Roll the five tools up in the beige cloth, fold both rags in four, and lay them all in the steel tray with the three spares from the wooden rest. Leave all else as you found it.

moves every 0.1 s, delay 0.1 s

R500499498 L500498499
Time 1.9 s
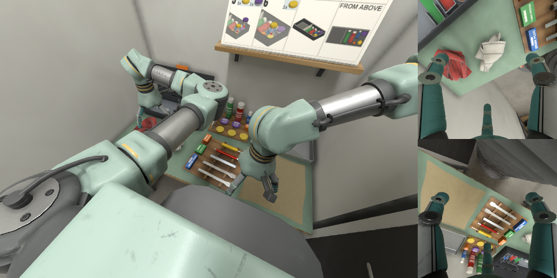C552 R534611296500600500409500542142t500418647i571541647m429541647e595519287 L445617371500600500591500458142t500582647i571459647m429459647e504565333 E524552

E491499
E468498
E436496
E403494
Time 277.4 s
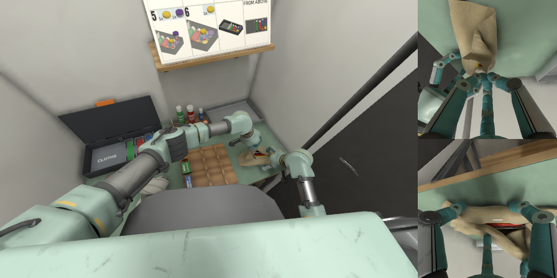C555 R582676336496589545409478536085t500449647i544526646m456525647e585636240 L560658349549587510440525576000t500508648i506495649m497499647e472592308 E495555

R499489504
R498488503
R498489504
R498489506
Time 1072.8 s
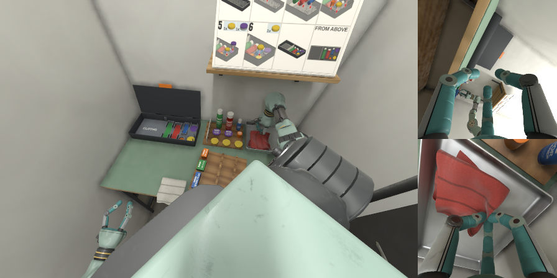C552 R583672398501600503518497598000t500490644i506505643m496504642e578610326 L410669289512500599413451510034t500525647i521488647m478488647e431636175 E458552

R501499508505499499500
R501499508506500499500
R502500508506500499500
R502500508506499499500
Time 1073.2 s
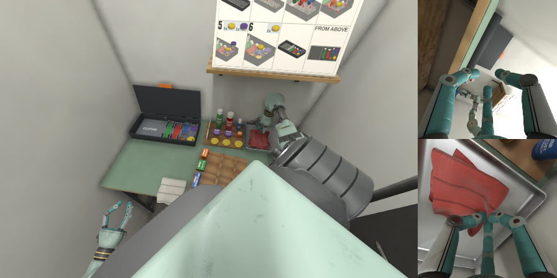C552 R583672401502600509517491598000t500490644i506505643m496504642e578611325 L410669289512500599413451510034t500525647i521488647m478488647e431636175 E458552

R502501508506499499500
R502501509507499499500
R501501509507499499500
R501501508507499499500
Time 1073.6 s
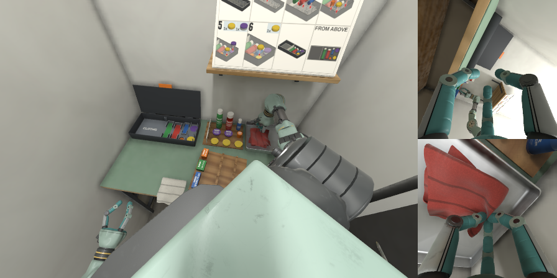C552 R584673404503599515516485598000t500490644i506505643m496504642e579611325 L410669289512500599413451510034t500525647i521488647m478488647e431636175 E458552

R501501508506499499500
R501501507505500499500
R501502507505500499500
R501502506505500499500
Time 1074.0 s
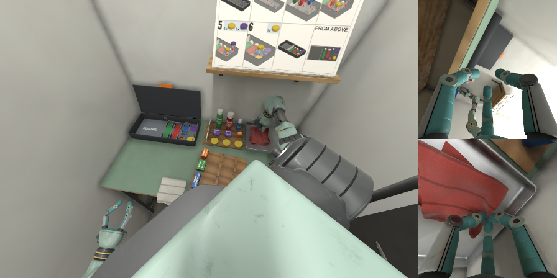C552 R584674408504597522515478596000t500490644i506505643m496504642e579611324 L410669289512500599413451510034t500525647i521488647m478488647e431636175 E458552

R501502506504500500500
R501502505504500500500
R501502505504500500500
R501502505504500499500
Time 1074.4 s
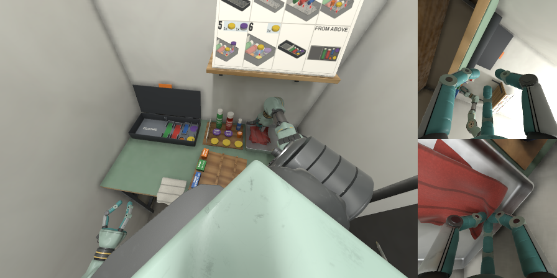C552 R585675410504596527515473595000t500490644i506505643m496504642e578612324 L410669289512500599413451510034t500525647i521488647m478488647e431636175 E458552

R500502505504500499500
hold
hold
hold
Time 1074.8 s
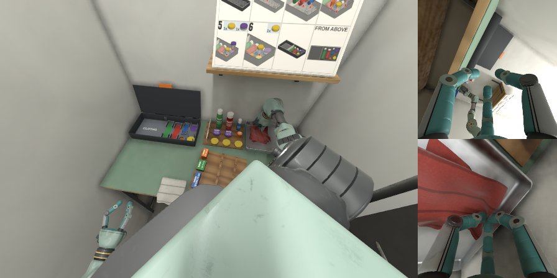C552 R585676412505595530515470594000t500490644i506505643m496504642e578612324 L410669289512500599413451510034t500525647i521488647m478488647e431636175 E458552

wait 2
R500497498t500520488i477486481m520487483
R500496498t500516490i481488485m516489487
Rt500515491i483489487m514490489
R500496499t500511494i488492492m509493493
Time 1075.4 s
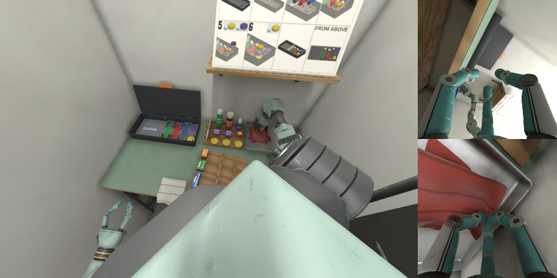C552 R585676412505595530515469594000t500490644i506505643m496504642e578612324 L410669289512500599413451510034t500525647i521488647m478488647e431636175 E458552

R500495499t500500499i500499499m498499500
Rt500493502i508504503m490504504
R500495498t500492502i510505503m488505504
R500496498t500490502i512506503m487507504
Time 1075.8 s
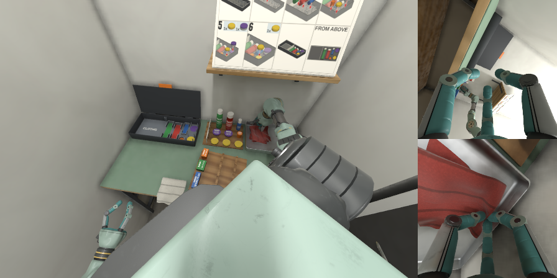C552 R585675412505595530515469594007t500486645i510506645m491505644e578612324 L410669289512500599413451510034t500525647i521488647m478488647e431636175 E458552

R500496498t500495501i507504502m493504502
R500496498t500495500i505503500m495503500
R500495498t500497500i503502500m497502500
R500491496t500495500i504502500m495503500
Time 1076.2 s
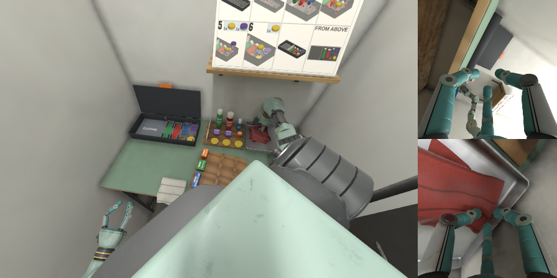C552 R585674412505595530515469594027t500478647i519511647m482511646e578612324 L410669289512500599413451510034t500525647i521488647m478488647e431636175 E458552

R499487494
R499484493
R499483492
R498483491
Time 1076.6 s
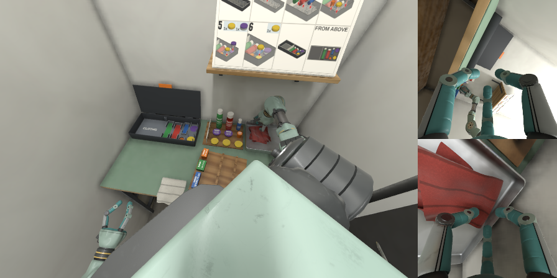C552 R585670410505595531515469594036t500474647i522513647m477513647e580612322 L410669289512500599413451510034t500525647i521488647m478488647e431636175 E458552

R497483490500499500500t500496500i504502500m497502500
R496484488498494499500t500488500i511506500m490506500
R494485485496488498500t500480500i518510500m483510500e506500494
R493485483495483496500t500482500i516510500m484509500e507499495
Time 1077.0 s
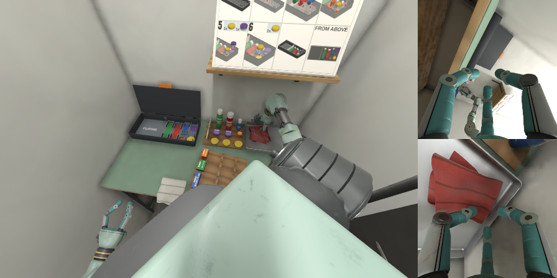C552 R584666408505595530511470595049t500467647i528516647m472516647e582613320 L410669289512500599413451510034t500525647i521488647m478488647e431636175 E458552

R492486481495481496500
R492486480495480496500
R492486480494480496500
R492486480494481496500
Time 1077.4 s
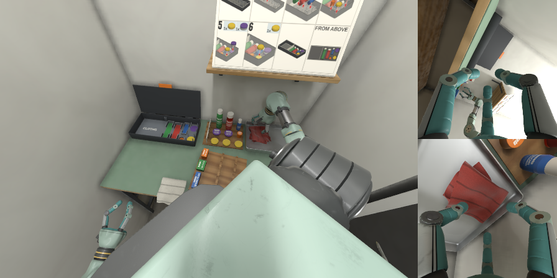C552 R581662402503597525490475596078t500452647i541524647m459524647e585612318 L410669289512500599413451510034t500525647i521488647m478488647e431636175 E458552

R492486480494481495500
R491486480494481496500
R491487480495481496500
R494491485496486497500
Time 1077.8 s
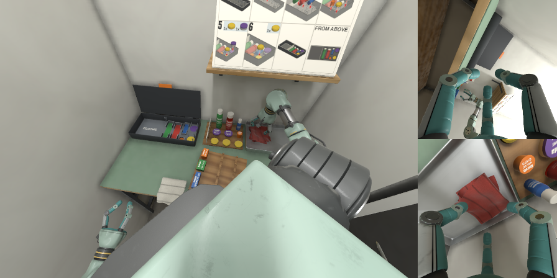C552 R578657393504598519467484593079t500452647i541524647m459524647e589609313 L408669290514500599413451512034t500525647i521488647m478488647e427635176 E458552

R497494491
hold
hold
hold
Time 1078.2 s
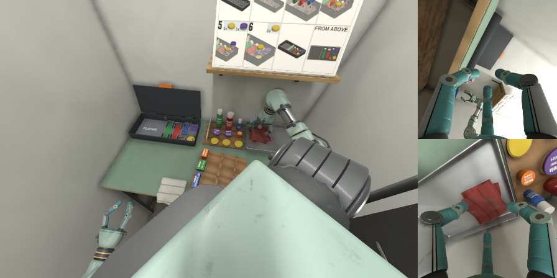C552 R577656391504598517460486591079t500452647i541524647m459524647e590608313 L408669290514500599413451512034t500525647i521488647m478488647e427636176 E458552

R495498489499495500500t500498500i502501500m498501500
R489498480497489500500e503503491
R483499472496484499500
R480498470495482499500
R477499470495482499500
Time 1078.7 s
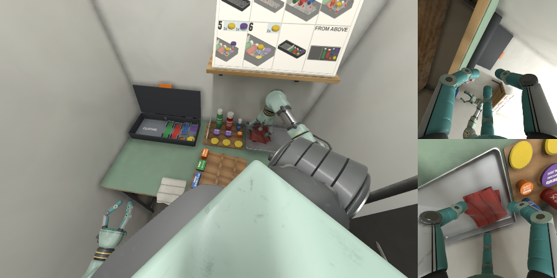C552 R573656387502599514448489585083t500450647i543525647m457525647e593610312 L410669289512500599413451510034t500525647i521488647m478488647e431636175 E458552

R475499471494482499500
R473499473494482499500e504499498
R472498473495481499500e502499500
R471498474495482500500e501499501
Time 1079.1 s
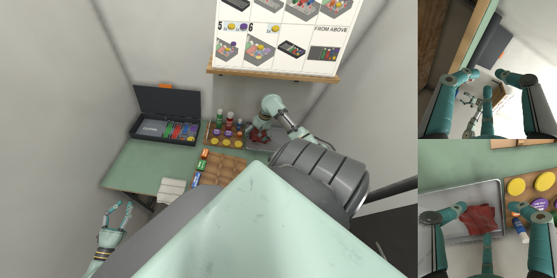C552 R566656377502600509435494576083t500450647i543525647m457525647e594609308 L408669290514500599413451512034t500525647i521488647m478488647e427636176 E458552

R469498474495481500500e500497503
R467498475495480500500e498498505
R463499476496479500500e495500507
R460499477497478500500e491502510
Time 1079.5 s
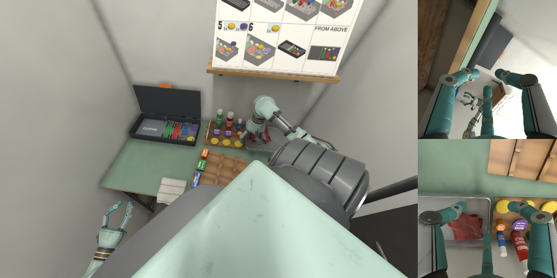C552 R556656369501600504420498560083t500450647i543525647m457525647e594608309 L408669290514500599413451512034t500525647i521488647m478488647e427635176 E458552

R456499479498478501500e487503512
R451499480498477501500e482504516
R448499481498477501500e477506519
R446499482497477501500e472508520
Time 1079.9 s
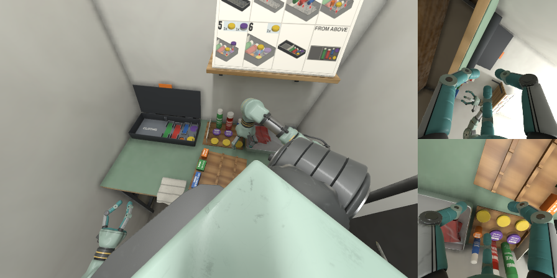C552 R542656363500600501408499538083t500450647i543525647m457525647e591609312 L408669290514500599413451512034t500525647i521488647m478488647e427635176 E458552

R445499482497477501500e468509521
R445499482497477501500e464510520
R445500481498477501500
R447500480498477501500
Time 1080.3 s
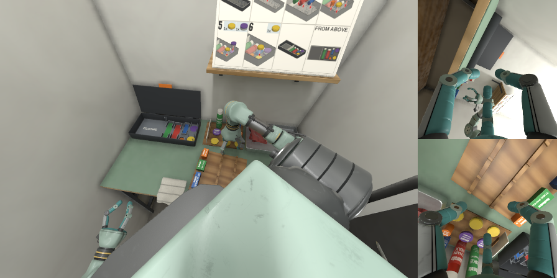C552 R524656357499600498401500513083t500450647i543525647m457525647e581611319 L408669290514500599413451512034t500525647i521488647m478488647e428636176 E458552

R450500479498477501500e461511513
R452500478500478500500e462509512
R453501477502479500500e464505513
R454501475504480499500e464504512
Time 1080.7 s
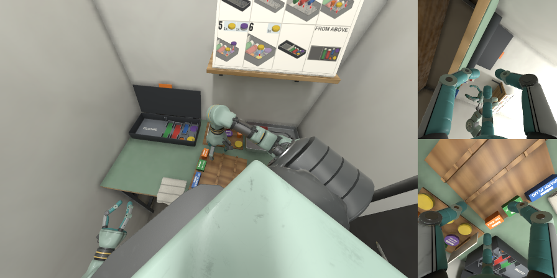C552 R505657350500600496401499484083t500450647i543525647m457525647e566615325 L409669290514500599413451512034t500525647i521488647m478488647e428635176 E458552

R454501473505480499500e463503512
R455501472505480498500e461503512
R455502472505479498500e460501512
R457503472505480498500e459500510
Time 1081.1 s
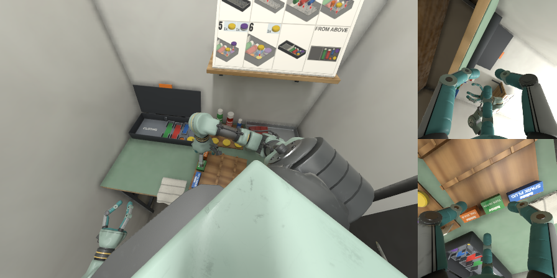C552 R492658344502600501407502464083t500450647i543525647m457525647e557616329 L409669290514500599413451512034t500525647i521488647m478488647e428636176 E458552

R458503471505479499500e458502506
R461503471505480499500e459500505
R464503471505480499500e461501502
R468502471505480498500e463500501
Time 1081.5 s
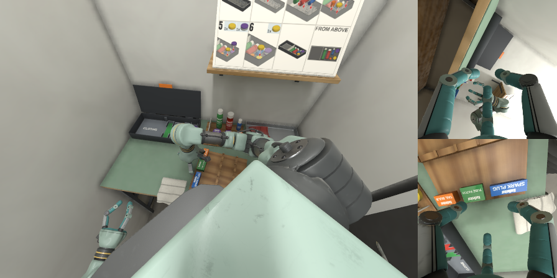C552 R478660335503600507418507444083t500450647i543525647m457525647e544616332 L409669290514500599413451512034t500525647i521488647m478488647e428636176 E458552

R471502471505480498500e464498501
R474502472505481497500e465498501
R476503473505483496500e464495502
R478503473506485496500e462493502
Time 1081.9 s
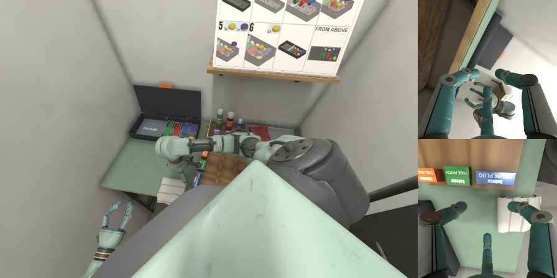C552 R467661326504599513433513427083t500450647i543525647m457525647e533615333 L409669290514500599413451512034t500525647i521488647m478488647e428636176 E458552

R479503474506486495500e461489503
R481503474506487495500e461489501
R482503474506487495500e462491498
R483503474506486495500e462491496
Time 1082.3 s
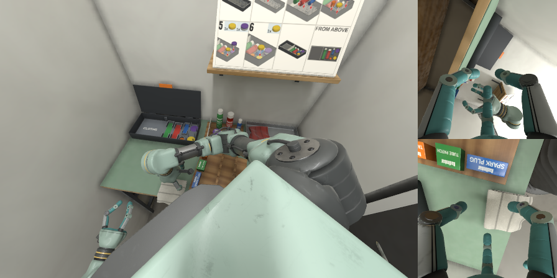C552 R459662317507597522448522417083t500450647i543525647m457525647e517612333 L409669290514500599413451512034t500525647i521488647m478488647e428635176 E458552

R484503474506486495500e462489495
R486503475506486495500e462487495
R488503475506486495500e463486494
R491503475505486495500e466490491
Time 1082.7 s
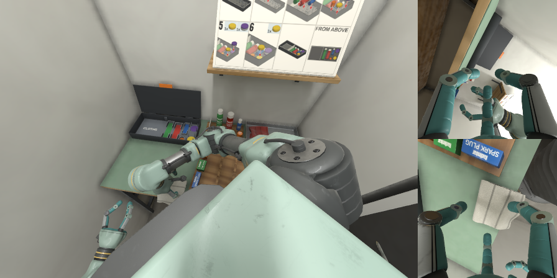C552 R454664310508595529462530413083t500450647i543525647m457525647e507609333 L409669290514500599413451512034t500525647i521488647m478488647e428635176 E458552

R493503477505487495500e469491490
R496502483504491497500e478494492
hold
hold
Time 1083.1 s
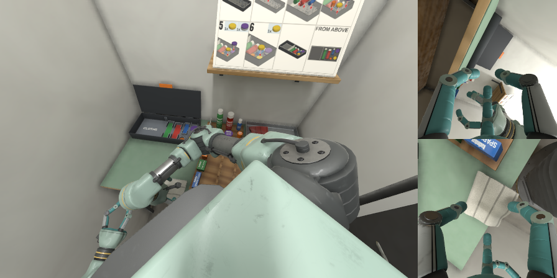C552 R451665303509593536477537410083t500450647i543525647m457525647e496605330 L409669290514500599413452512034t500525647i521488647m478488647e429636176 E458552

hold
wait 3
R502499500
R503499500
hold
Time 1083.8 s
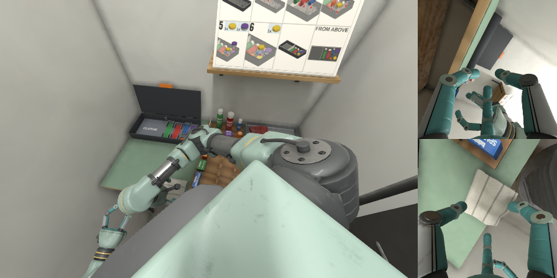C552 R451665302509593537478538410083t500450647i543525647m457525647e496605330 L409669290514500599413451512034t500525647i521488647m478488647e428636176 E458552

hold
R502499500
hold
hold
R501501503498507502500t500508500i493496500m507496500
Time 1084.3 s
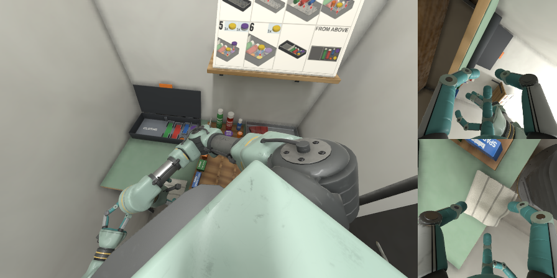C552 R451665303509593537478538410083t500450647i543525647m457525647e496605330 L409669290514500599413451512034t500525647i521488647m478488647e428636176 E458552

R502502506496514503500t500512500i490494500m510494500
R503504508494519505500t500512500i490494500m510494500
R503504509493521506500t500512500i489494500m511494500
R503505509493522506500t500504499i495497499m505497499
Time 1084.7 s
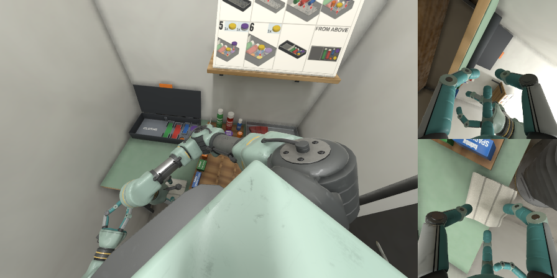C552 R452667305510595530460531414058t500463647i533519647m467519647e500606331 L409669290514500599413452512034t500525647i521488647m478488647e429636176 E458552

R503505509493522506500t500514496i483490494m516491495
R503505509494522506500t500502500i498499500m501499500e519508503
R503505508494522506500t500511497i488493496m512493496
R503505508494522506500t500497502i504502502m497502502
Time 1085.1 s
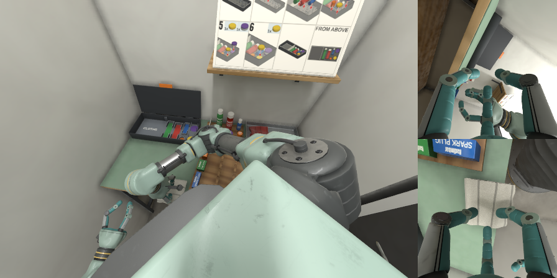C552 R452669307510597520438522425039t500472645i523514645m476514645e506608332 L409669290514500599413451512034t500525647i521488647m478488647e428636176 E458552

R502504509494522506500
R503505509494522506500m494503503
R503505509493521506500m497502501
R503505509493521506500
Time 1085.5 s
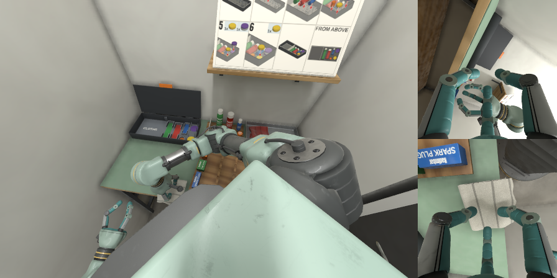C552 R453671309508599512422514439044t500470647i526515646m474515646e510610333 L409669290514500599413451512034t500525647i521488647m478488647e428636176 E458552

R503505508493522506500
R503505508494522506500
R503505507494521506500
R503506505496515504500
